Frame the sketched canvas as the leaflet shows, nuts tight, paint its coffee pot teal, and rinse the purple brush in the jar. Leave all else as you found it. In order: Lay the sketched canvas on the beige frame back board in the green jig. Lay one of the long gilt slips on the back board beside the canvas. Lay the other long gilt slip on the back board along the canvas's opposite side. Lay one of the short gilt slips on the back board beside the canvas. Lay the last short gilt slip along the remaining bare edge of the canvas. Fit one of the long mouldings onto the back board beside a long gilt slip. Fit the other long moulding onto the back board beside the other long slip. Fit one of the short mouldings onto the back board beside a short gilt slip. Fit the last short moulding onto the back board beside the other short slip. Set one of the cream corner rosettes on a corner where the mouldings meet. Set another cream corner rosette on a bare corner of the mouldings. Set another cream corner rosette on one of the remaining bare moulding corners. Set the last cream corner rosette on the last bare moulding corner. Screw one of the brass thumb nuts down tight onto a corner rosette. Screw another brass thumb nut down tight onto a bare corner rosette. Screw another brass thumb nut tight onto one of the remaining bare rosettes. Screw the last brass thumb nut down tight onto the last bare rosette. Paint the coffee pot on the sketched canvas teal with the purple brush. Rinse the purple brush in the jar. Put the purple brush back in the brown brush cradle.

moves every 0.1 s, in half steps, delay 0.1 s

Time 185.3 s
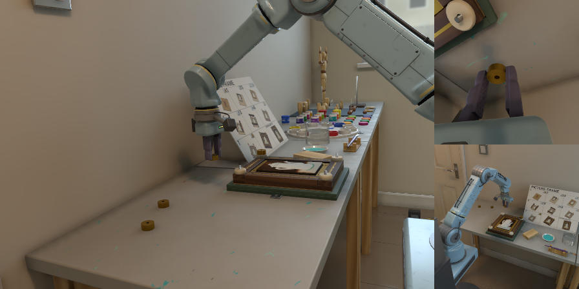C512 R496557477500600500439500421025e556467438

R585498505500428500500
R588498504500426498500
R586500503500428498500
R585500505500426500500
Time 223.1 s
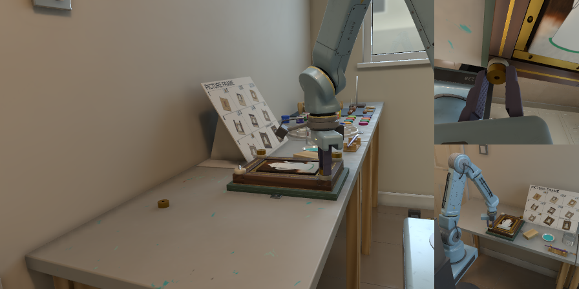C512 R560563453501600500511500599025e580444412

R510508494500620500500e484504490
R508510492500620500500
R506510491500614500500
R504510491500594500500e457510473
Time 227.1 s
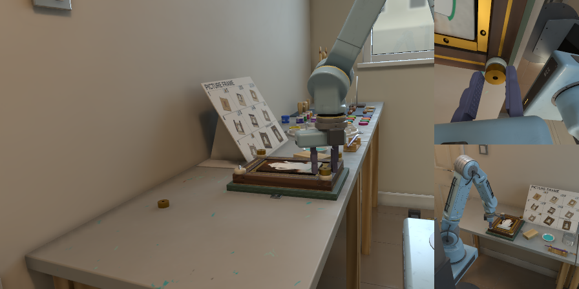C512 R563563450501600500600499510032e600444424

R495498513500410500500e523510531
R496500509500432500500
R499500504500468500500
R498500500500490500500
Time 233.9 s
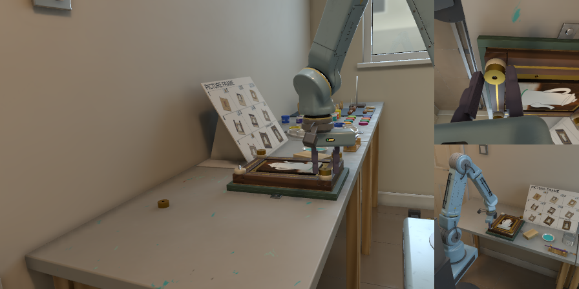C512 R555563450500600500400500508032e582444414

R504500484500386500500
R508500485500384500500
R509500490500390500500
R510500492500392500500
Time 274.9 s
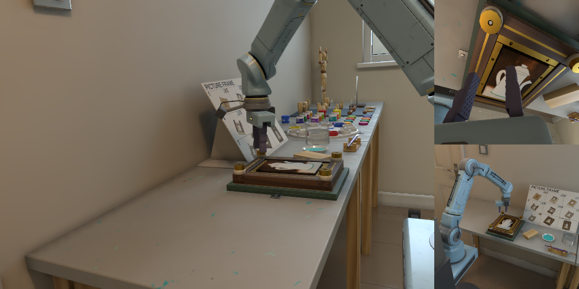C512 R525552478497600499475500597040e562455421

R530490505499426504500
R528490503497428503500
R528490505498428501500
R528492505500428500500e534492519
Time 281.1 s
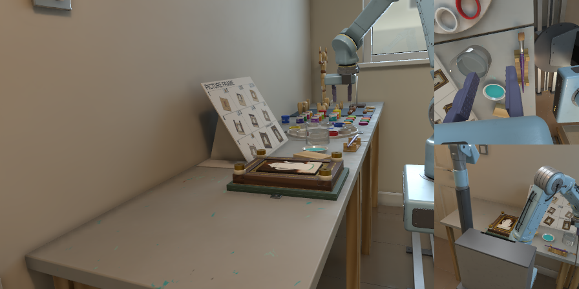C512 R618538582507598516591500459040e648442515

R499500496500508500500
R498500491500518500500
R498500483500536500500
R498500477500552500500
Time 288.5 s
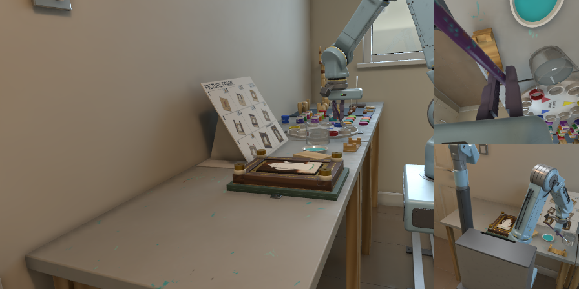C512 R599549557497600494412500547009e638443512

R451470481450496527500
R452470479450496527500
R453468480448498526500
R453466482449498524500
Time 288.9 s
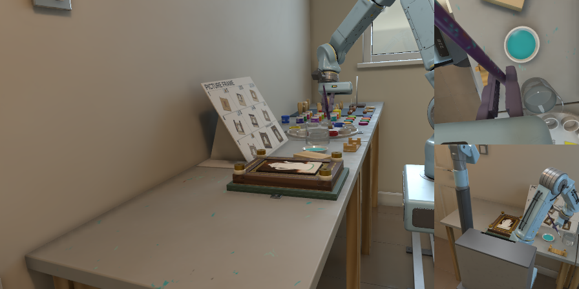C512 R588542553478588459411499546009e639446522

R454468484450498525500
R457472483453498523500
R468498488465498518500
R479524493477498511500
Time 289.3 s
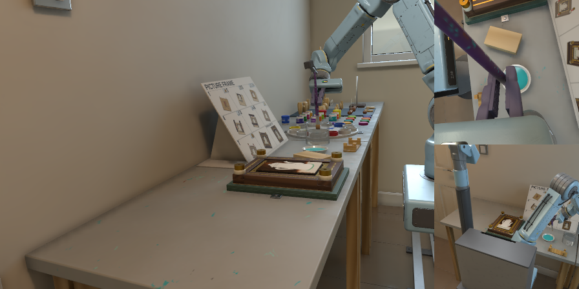C512 R578535550465564432411499545009e639452535

R492534498489500503500
R499530498
R500518498500500500500
R500508500
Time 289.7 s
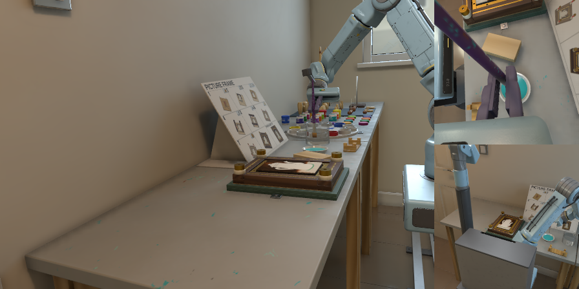C512 R576542549463558427410499544009e637457542

hold
hold
R502510500
R501520502498500500500
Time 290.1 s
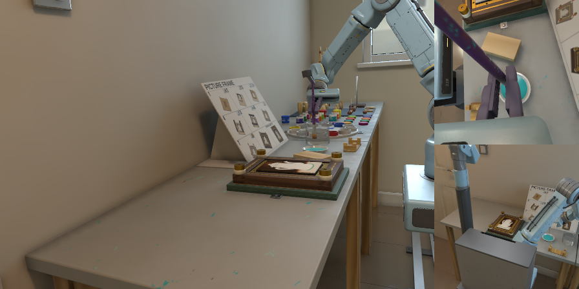C512 R576542549463558427410499544009e637458543

R503532505496500501500e501522529
R503538505496500501500e501528535
R503534503496500501500e497524528
R500528500
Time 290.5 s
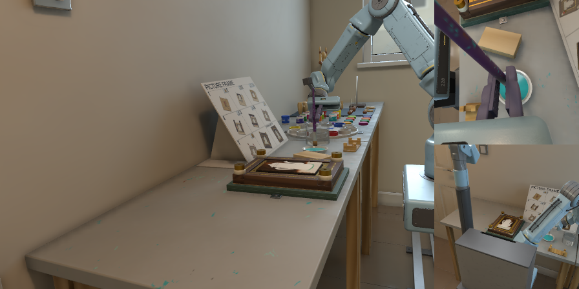C512 R577549550463555425410500544009e637462548

R500518500
R500510500
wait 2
R500500500
R500486500
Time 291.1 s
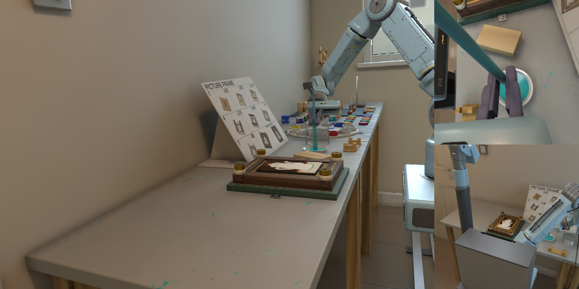C512 R577552550463554425410500544009e636464551

R500462500
R500442500
R500436498
R498436491
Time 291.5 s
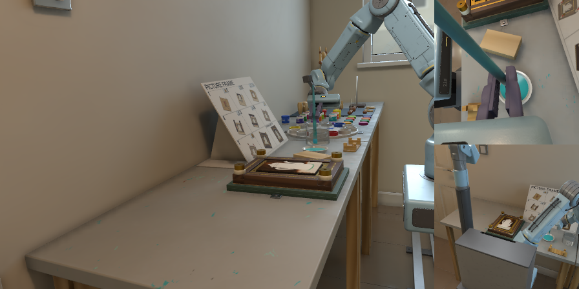C512 R577544550463555425410500544009e638460546

R495448470
R491466446500498498500
R486484424502498499500
R484496409504500499500
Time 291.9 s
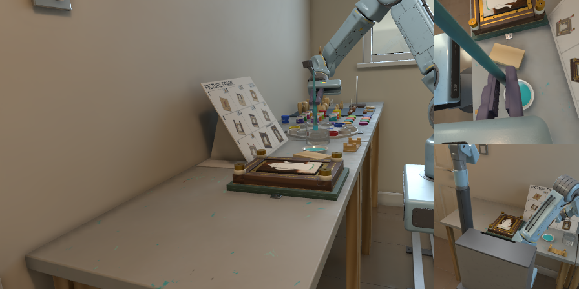C512 R576534543464555425410501544009e639454537

R484500401505500497500
R484500401505500497500
R483500403505500497500
R483502403504500499500
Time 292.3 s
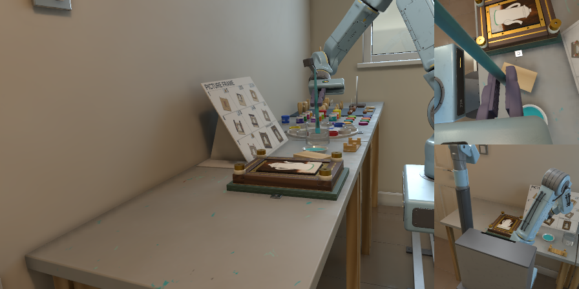C512 R572533522465558427410500544009e637447523

R482502399504500499500
R484500401505500497500
R485500403505500497500
R484500401
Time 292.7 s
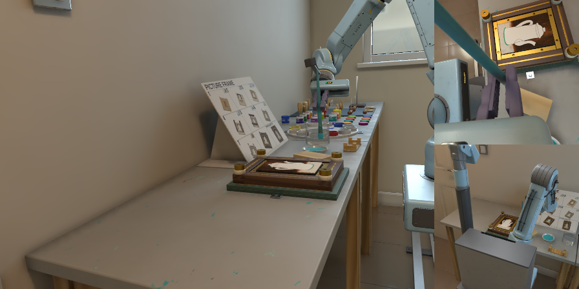C512 R568533501465562429410500544009e636443511

R484500401502500499500
R483500403505500497500
R483502405e499496473
R486504416502500499500
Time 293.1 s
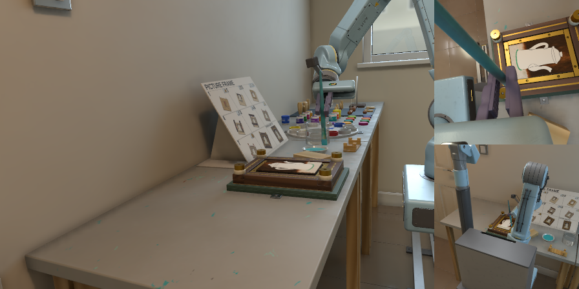C512 R564533479467564431410500544009e635441501

R490504435
R493504455
R495502480
R499500496
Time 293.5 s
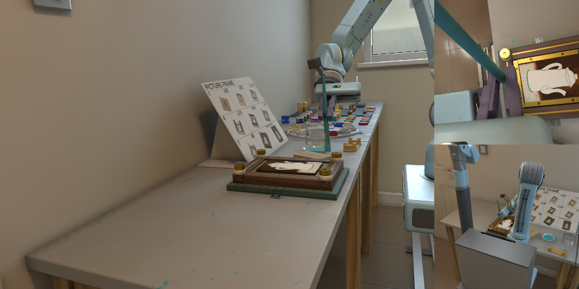C512 R562534464467566432410500544009e634441498

R500500500
hold
R500500500
hold
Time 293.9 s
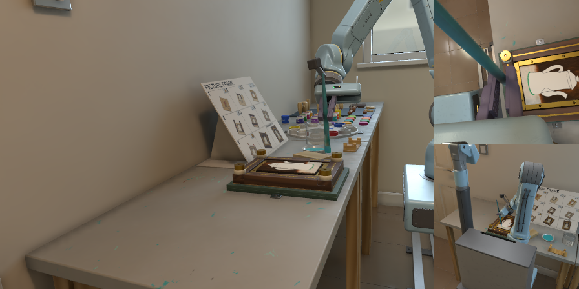C512 R562534464467565432410500544009e633441498

hold
R495502505497500497500
R487504509491502496500
R474508514480502491500
R464510520470502486500
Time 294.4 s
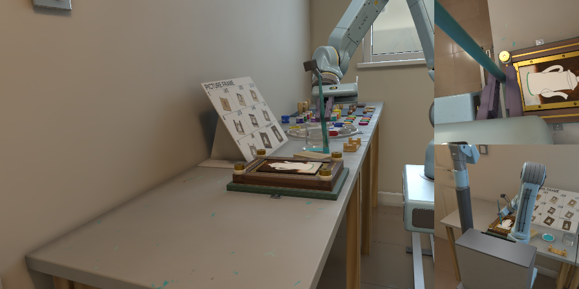C512 R560535465468563429411505545009e631442500

R453514529464504480500
R448516532460506480500
R454524528463506482500
R466530520472504487500
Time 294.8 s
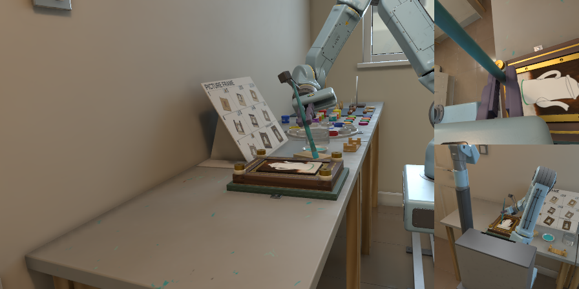C512 R549539471473545415415530543009e617451518

R483528510487502493500
R495524505497500497500
R500516500
R500510500
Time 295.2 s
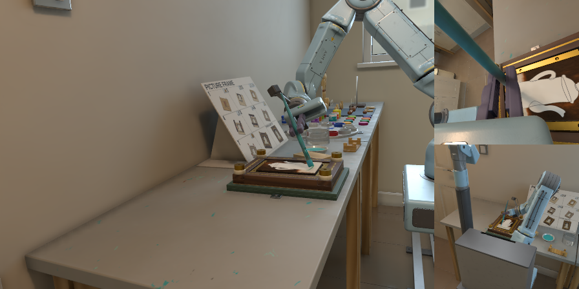C512 R546544473474538411417538540009e608460527

hold
R500504500
hold
hold
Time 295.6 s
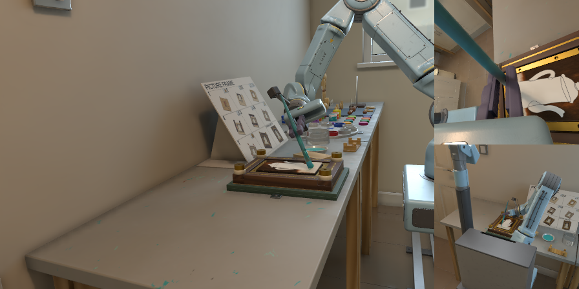C512 R546545473474538411417538540009e608460528

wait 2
R493504502
R484504506
R469504515
R458502520e484518515
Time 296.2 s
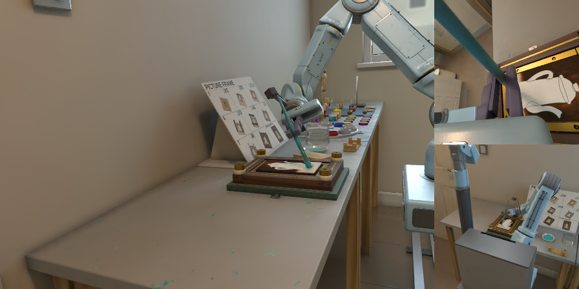C512 R544545474475538411417539540010e607461528

R455502522
R455502522
R453502521
R453502523
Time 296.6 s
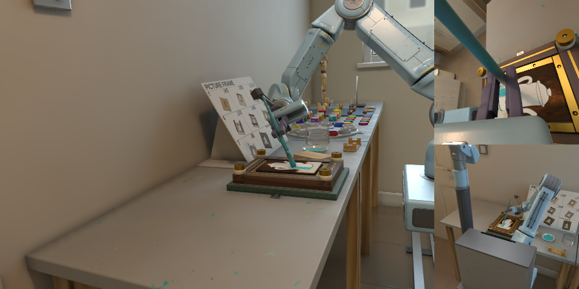C512 R535545479475538411417539540010e603465531

R453502523
R455502522
R465502518
R476502513
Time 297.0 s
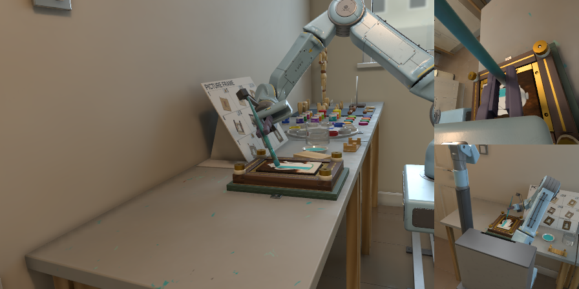C512 R526545483475538411417539540010e598469532

R486496507
R498488501
R527488484
R553496468
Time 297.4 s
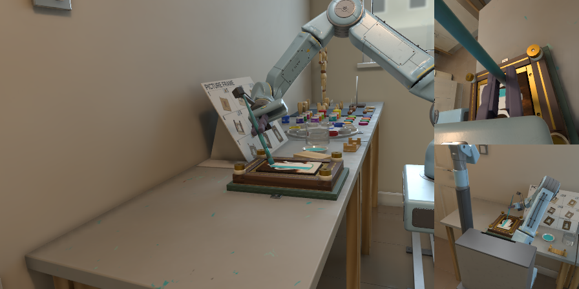C512 R524544484474539411417537541010e597470532

R568500461
R569500464
R567500463
R563500462
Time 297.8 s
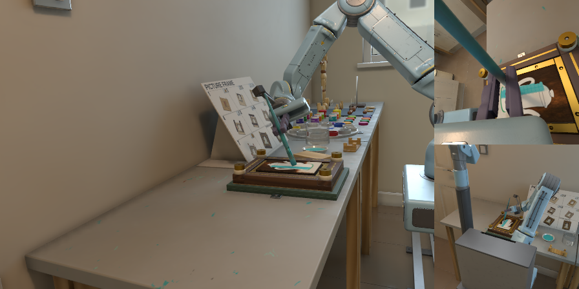C512 R538543476474539412417537541010e604463529

R538508479e514492501
R514514493
R493510504
R483504508
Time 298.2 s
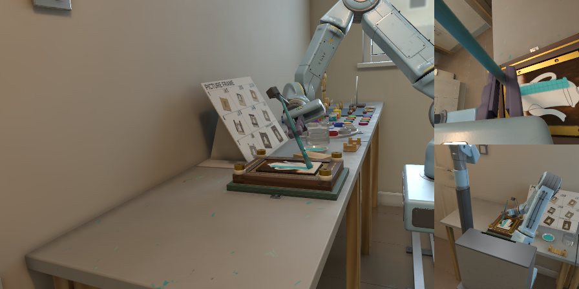C512 R545545472474538411417538540010e607461528

R469504515
R462504519
R460502519
R460502519
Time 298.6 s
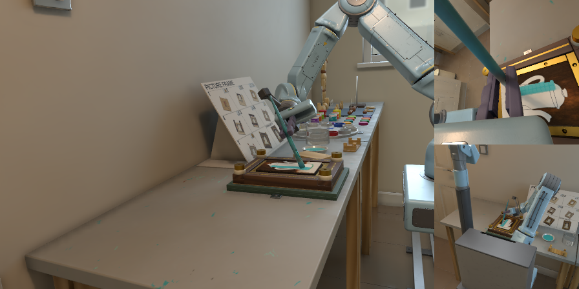C512 R540545475475538411417539540010e604463529

R465502516
R474502512
R485496509
R491490502
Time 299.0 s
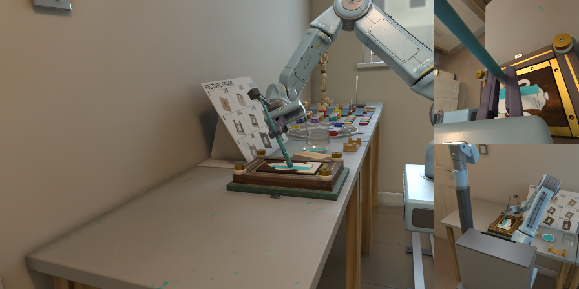C512 R534545478475538411417539540010e601466530

R498488491
R501496482
R501506486
R499514498
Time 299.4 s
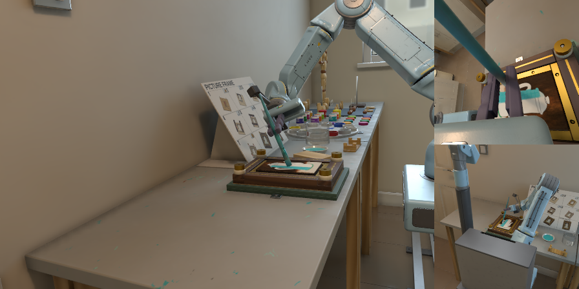C512 R533544475474539411417537540010e602464528

R491510504
R483504508
R474502514
R467502516
